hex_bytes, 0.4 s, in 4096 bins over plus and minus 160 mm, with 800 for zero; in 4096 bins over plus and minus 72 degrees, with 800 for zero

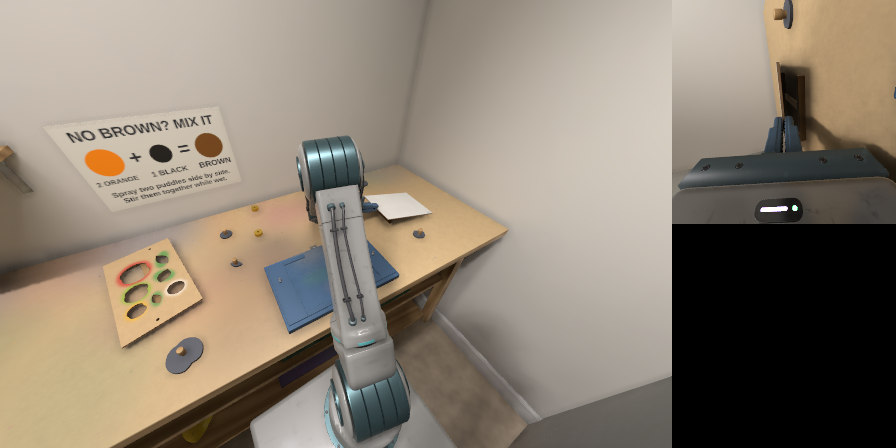R 140 486 664, 88 25 41, -23 97 -10, 3. Base. Head -31 40. Camera 533, 0 65 76, 100 0 0

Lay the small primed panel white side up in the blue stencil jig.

7FF7357CE800800800FFF800800800800800
